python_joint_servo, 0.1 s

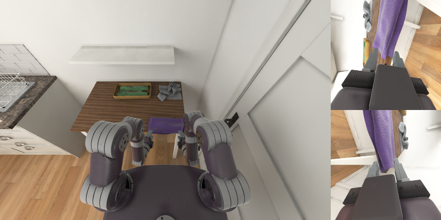R joints -12 62 55 93 -1 -99 -86, 417 -108 35, 90 21 -38, 38 0 92, 44. L joints -13 43 84 72 0 -86 -85, 417 106 37, 90 -21 -39, -40 1 -92, 44. Torso joints 816. Base. Head 0 52. Camera 18 0 845, 61 0 -79, 0 -100 0
right.servo_j([-0.211, 1.090, 0.955, 1.632, -0.019, -1.722, -1.494])
right.gripper.move(0.044)
left.servo_j([-0.225, 0.750, 1.463, 1.256, -0.005, -1.495, -1.489])
left.gripper.move(0.044)
torso.move(0.816)
base.move(0.000, 0.000, 0.000)
head.move(0.001, 0.908)

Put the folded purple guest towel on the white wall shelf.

right.servo_j([-0.211, 1.092, 0.955, 1.629, -0.019, -1.721, -1.494])
right.gripper.move(0.047)
left.servo_j([-0.224, 0.761, 1.464, 1.246, -0.009, -1.506, -1.483])
left.gripper.move(0.047)
